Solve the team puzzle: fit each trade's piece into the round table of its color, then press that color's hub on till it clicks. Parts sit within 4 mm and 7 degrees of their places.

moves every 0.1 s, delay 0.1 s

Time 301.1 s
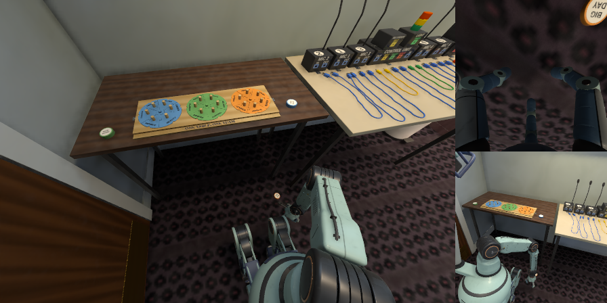C556 R603787305500600500593500537074t500455647i539523647m461523647e591637309 E488556

R489518492500503500500
R494510495
R497504498501501500500
R499501500
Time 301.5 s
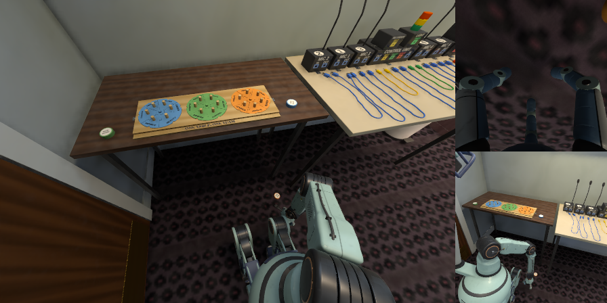C556 R599794302500600500594500533074t500455647i539523647m461523647e587645306 E488556

R500500500500500500500
hold
hold
B501500500
B509498500
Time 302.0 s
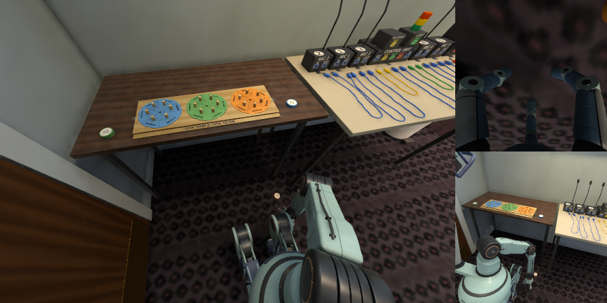C556 R598794302500600500594500533074t500455647i539523647m461523647e587646306 E488556

B522495500
B537492500
B549489500
B555488500
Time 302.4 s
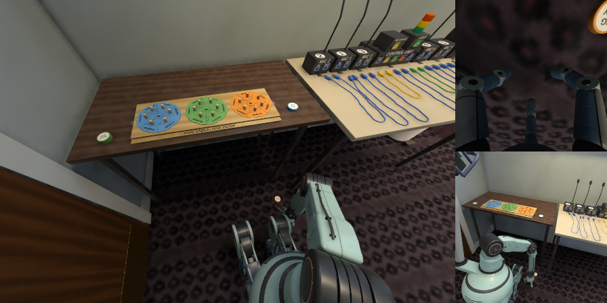C555 R598794303500600500594500533074t500455647i539523647m461523647e587646306 E488556

B554488500
B547490501
B537492501
B524495500
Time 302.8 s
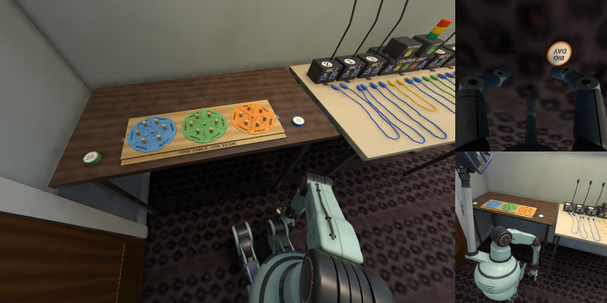C556 R598794302500600500594500533074t500455647i539523647m461523647e587646307 E488556

hold
hold
hold
hold
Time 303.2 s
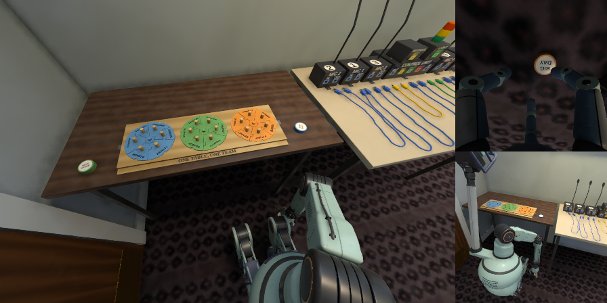C556 R598794302500600500594500533074t500455647i539523647m461523647e587646306 E488556

hold
R500501501500502500500
R501502503500504500500
R501503505500508500500
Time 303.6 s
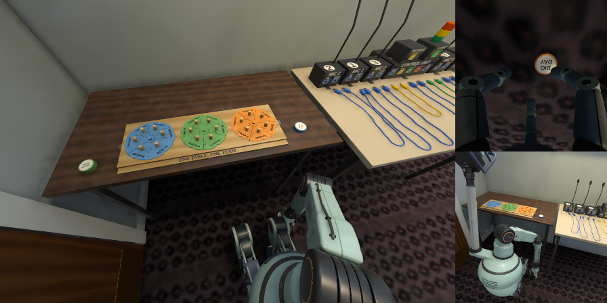C556 R599794303500600500595500532074t500455647i539523647m461523647e587646306 E488556

R501504508500511500500
R502505510500513500500
R503506510500514500500
R503506510500515500500
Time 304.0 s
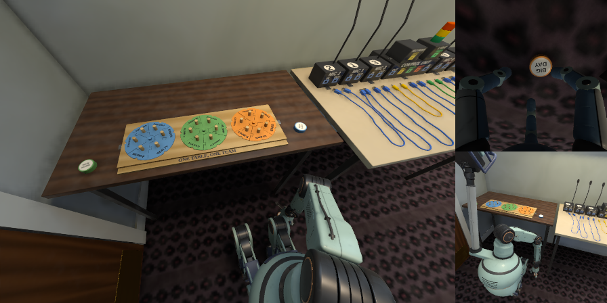C556 R599796306500600500599500517074t500455647i539523647m461523647e586648305 E488556

R502505510500515499500
R502505510500513499500
R502505509500511500500
R501503506500508501500
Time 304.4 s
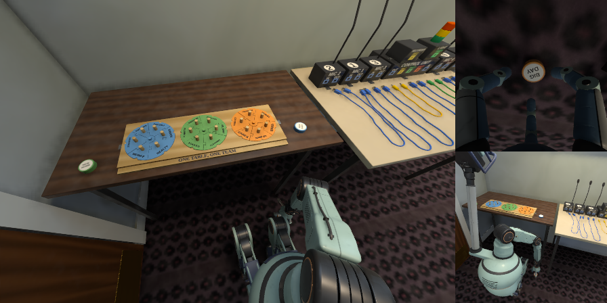C556 R600798310501600500600499496074t500455647i539523647m461523647e585650303 E488556

R500502503500505500500
hold
hold
hold
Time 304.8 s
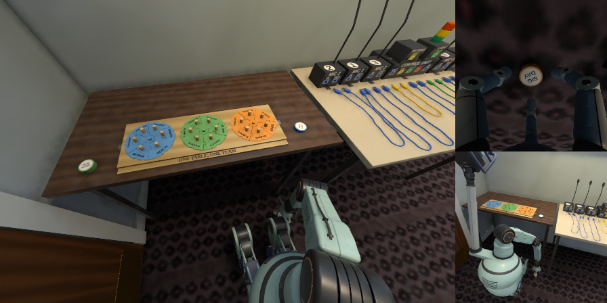C556 R600799311500600500599500488074t500455647i539523647m461523647e585652302 E488556

R500502500t500505500i496497500m504497500
R500505500
R500508500t500505500i496497500m505497500
R500511500t500506500i495497500m505497500
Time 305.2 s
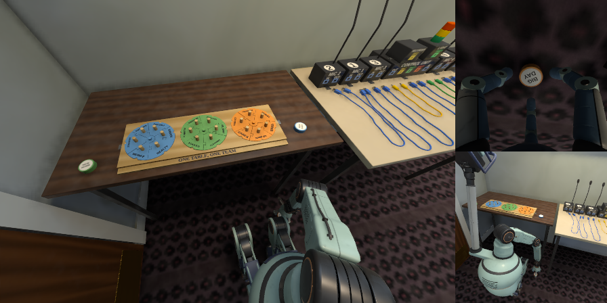C556 R600800311500600499599500488068t500458647i537521647m464521647e584653301 E488556

R500512500t500506500i495497500m505497500
R500510501t500506500i495497500m505497500
R500508500t500506500i495497500m505497500
R501505500t500506500i495497500m505497500
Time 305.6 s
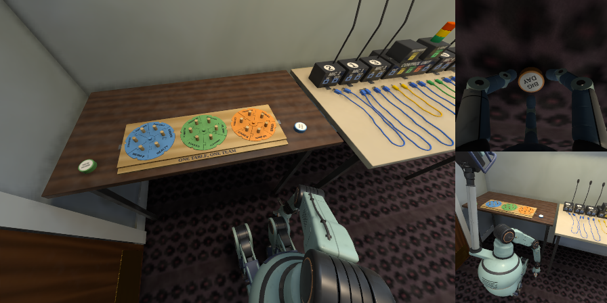C556 R600805311500600499599500488055t500465647i531518647m469518647e583658297 E488556

Rt500506500i495497500m505497500
R500501500t500506500i495497500m505497500
Rt500506498i493496497m507496497
Rt500517493i479488490m521488490
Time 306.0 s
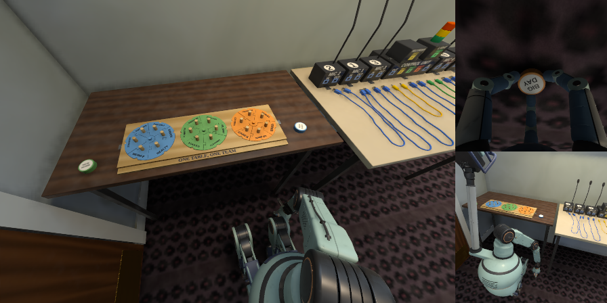C556 R600806311500600499599500488045t500471647i527515647m473515647e583660296 E488556

Rt500527486i467481479m533481479
Rt500530484i464479476m536479475
Rm536479476
R500497500i464480477
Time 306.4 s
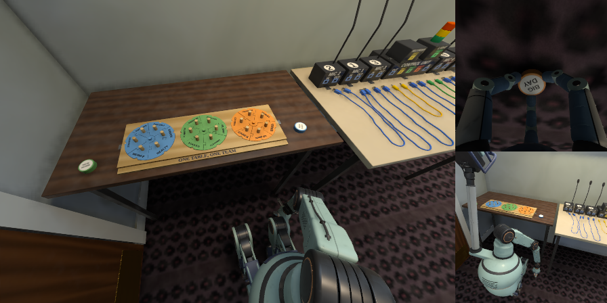C556 R600806311500600499599500488041t500473646i526514646m475515646e583660295 E488556

R500494500t500528486
R500490500m535478476
R500486500
R500485500
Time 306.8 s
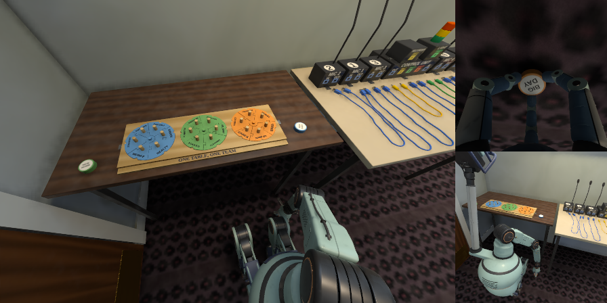C556 R600804311500600500599500488041t500473646i526514646m475515646e584657298 E488556

R500486500
R500489499
R500492500
hold
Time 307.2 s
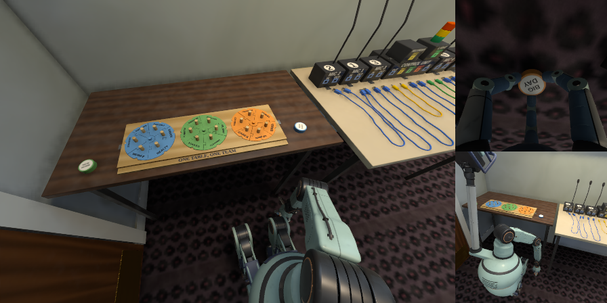C556 R600798311500600500599500488041t500473646i526514646m475515646e585651303 E488556

R500499500
hold
Ri464481477
B499500500
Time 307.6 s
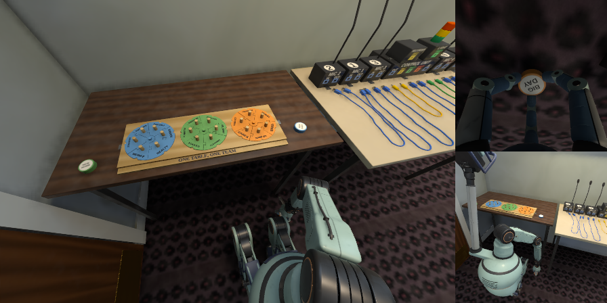C556 R600797311500600500599500488041t500473646i526514646m475515646e585650304 E488556

B491503500
B478508499
B464513499
B453517499
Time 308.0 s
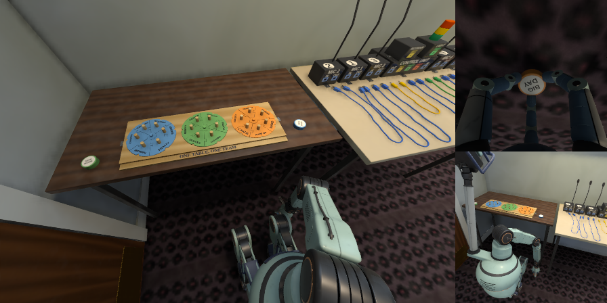C556 R600797311500600499599500488041t500473646i525515646m475515646e585650303 E488556

B449519499
B452517499
R500500500 B460514499
B471510499
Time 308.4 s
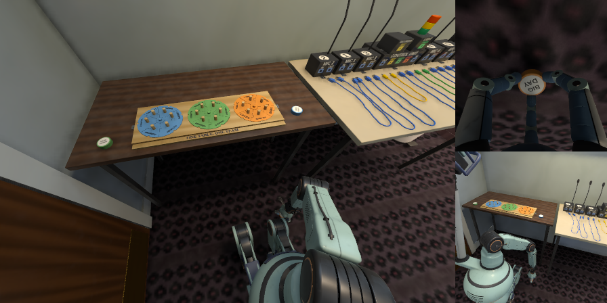C556 R600797311500600500599500488041t500473646i525515646m475515646e585650304 E488556

B486505499
hold
hold
hold
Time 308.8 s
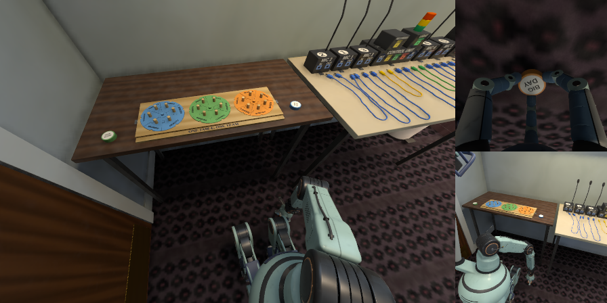C556 R600797311500600500599500488041t500473646i525515646m475515646e585650303 E488556

Rt500527486i463482477
hold
hold
R502495500500499500500
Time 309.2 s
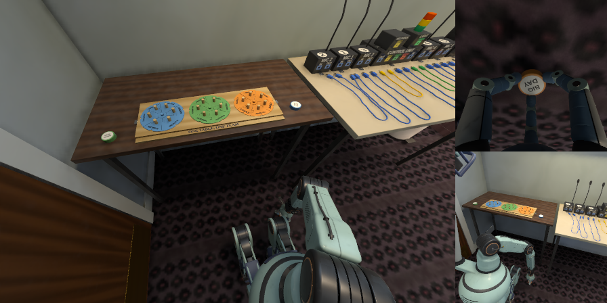C556 R600797311500600500599500488041t500473646i524516646m474514646e585649304 E488556

R505488499500498500500
R509476497500495500500i465478477
R513465497500493500500
R514458497500491500500m537481476
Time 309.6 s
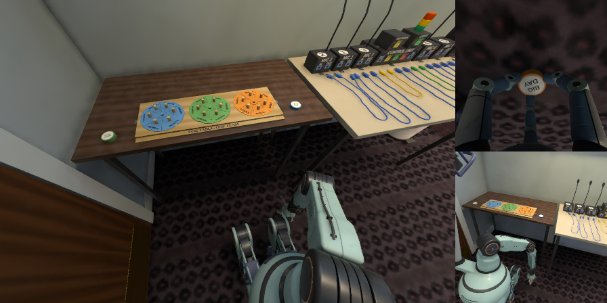C556 R603790311500600500600500493041t500473646i524517646m474514646e588644307 E488556

R515455496499489500500
R515454497499488500500
R515453498499488500500
R517451499500487500500
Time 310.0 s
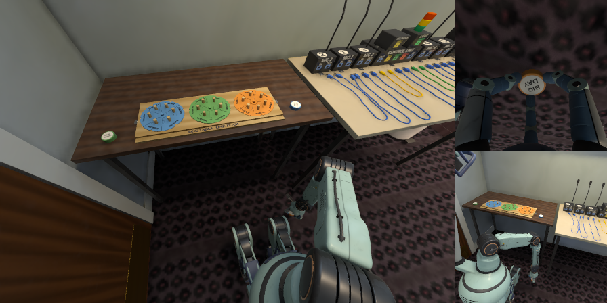C556 R610770310501600500600499509041t500473646i525516646m474514646e595625312 E488556

R517452500500486500500
R517453501499486500500i465478477m538481476
R517452502499485500500
R515451501499484501500
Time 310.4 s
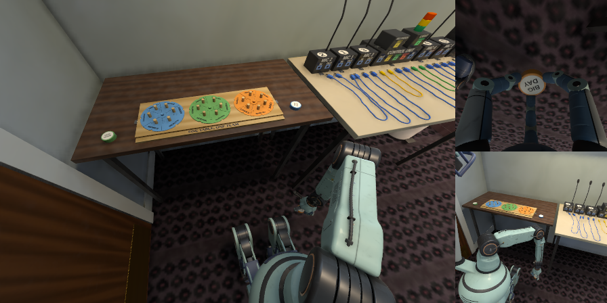C556 R618749311501600500595499530041t500473646i525516646m474514646e601604314 E488556

R511453499499485501500
R507452499500485500500
R504451499500484500500
R502451498499484500500
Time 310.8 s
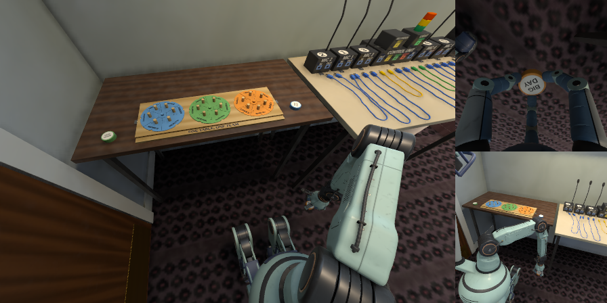C556 R622728311501600501586499551041t500473646i526514646m475516646e604583312 E488556

R501451498499484500500
R501450498500483500500
R501450497500483500500i463481477m536478476
R500451498499483500500
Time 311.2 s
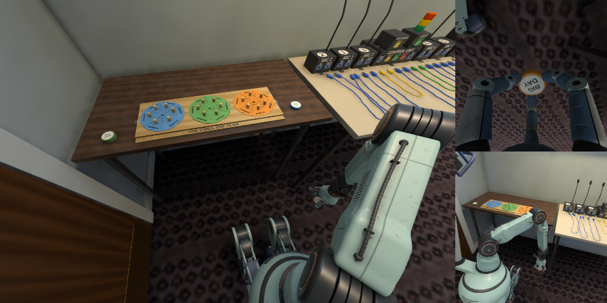C556 R623706310501600501570499571041t500473646i526514646m475516646e600562307 E488556

R500450499499483500500
R501450499500483501500
R501451499500483501500
R500451499499483500500
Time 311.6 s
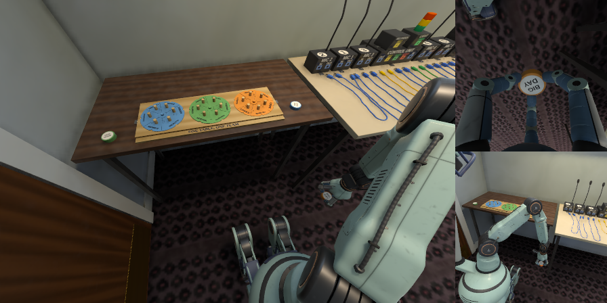C556 R623684309500600501550499586041t500473646i525515646m475516646e594543299 E488556

R500450500499483500500
R499451501499484500500
R497452502500484500500
R494452502500484501500
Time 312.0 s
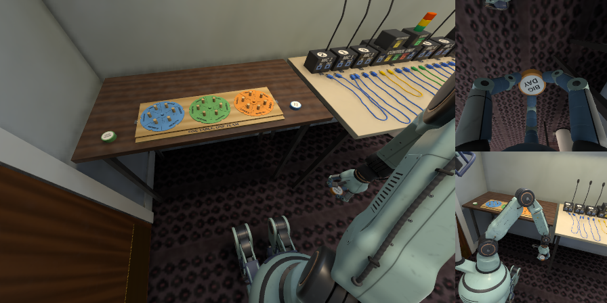C556 R623662309501600500527499596041t500473646i525515646m475516646e584527289 E488556

R492452503499484501500
R489452504499484500500
R487451505500484500500i463482477m536479476
R485451505500485500500
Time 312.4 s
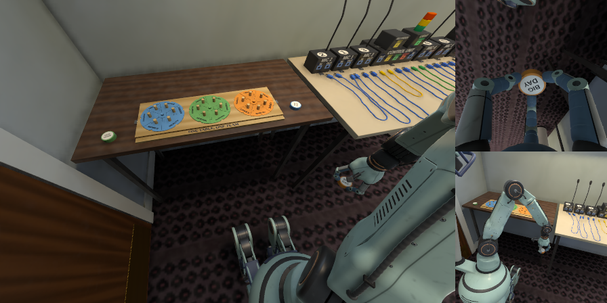C556 R618638311501600501500499600041t500473646i525515646m475516646e568513276 E488556

R484452505500485500500
R483454505500485501500
R483456504499486501500
R485462504499488500500
